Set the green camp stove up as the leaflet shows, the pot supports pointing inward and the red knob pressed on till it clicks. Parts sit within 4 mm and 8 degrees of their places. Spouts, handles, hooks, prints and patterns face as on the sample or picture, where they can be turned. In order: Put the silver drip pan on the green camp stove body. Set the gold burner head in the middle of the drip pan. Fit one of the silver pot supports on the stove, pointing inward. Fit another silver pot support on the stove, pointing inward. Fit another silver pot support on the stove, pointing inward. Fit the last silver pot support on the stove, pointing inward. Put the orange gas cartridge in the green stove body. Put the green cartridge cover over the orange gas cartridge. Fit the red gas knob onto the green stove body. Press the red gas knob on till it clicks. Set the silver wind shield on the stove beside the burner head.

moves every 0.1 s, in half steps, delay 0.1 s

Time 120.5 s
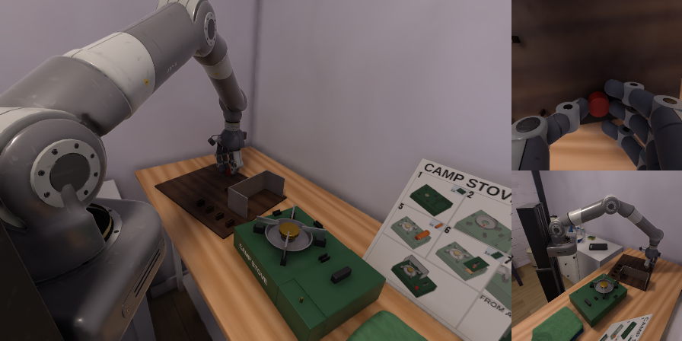C527 R479618479497600504441495581024t500478675i530519677m500526679r470519677e464495395

R500468500t500503499i500501500r500501500
R500478498t500502499i500502500m500493498r500502500
R500490500t500501499
Rt500501500m500494499r500502501
R500498500t500503499m500492498r500501500
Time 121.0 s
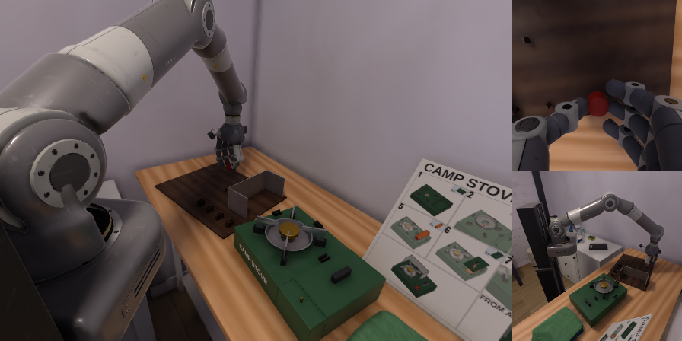C527 R479612479497600504441495581025t500477676i530520677m500525679r470521677e463492393

Rt500506498i500499500m500492498r500499500
hold
R500492500
R500480500
R503458492t500505499
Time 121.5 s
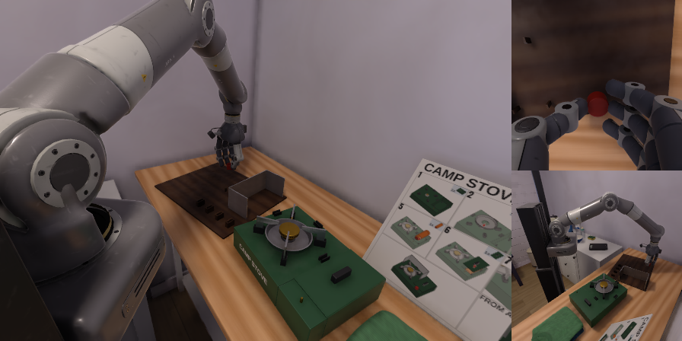C527 R479610479497600504441495581024t500477676i530520677m500525679r470520677e463491393

R506432479
R515424455
R522436428m500493498
R528456408500498502500t500504499i500501500m500494498r500501500
R533474399
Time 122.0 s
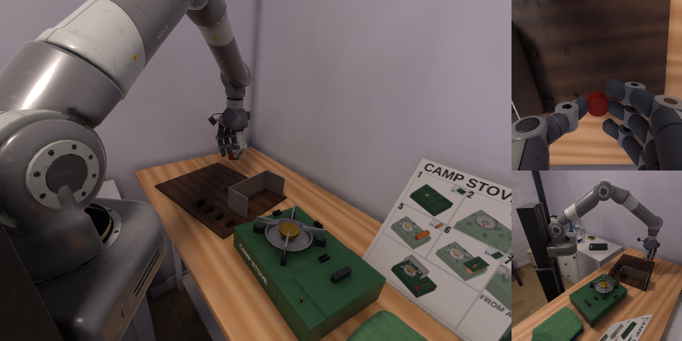C527 R483594467497600505441495580024t500477676i530520677m500525679r470520677e464476383

R535486395498498500500t500503499
R533492395498498500500
R531492395m500493498
R533490395t500504499
R533490395498498502500
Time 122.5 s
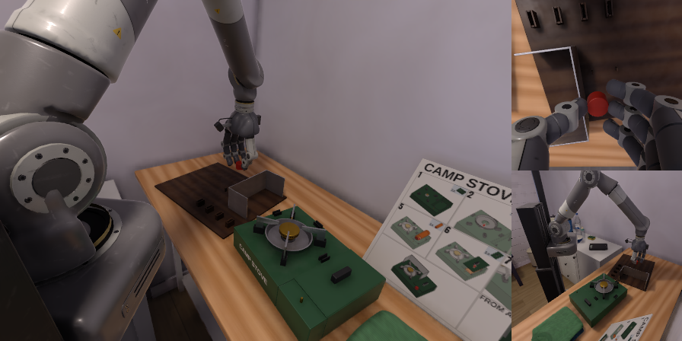C527 R492590438497600505439494579025t500476676i530521677m500525679r470521677e468459365

R533490395
R533490395498498500500
R533490395
R533490395500498500500
R533490395
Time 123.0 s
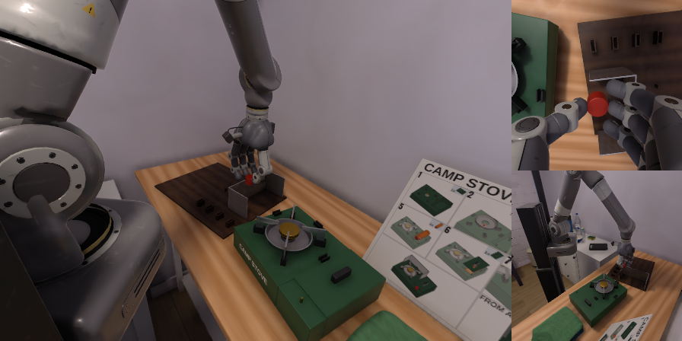C527 R501588408496600505438494578024t500476676i530521677m500525679r470521677e469448347

R533490395
R533490397498498500500
R533490395
R533490395
R533490395
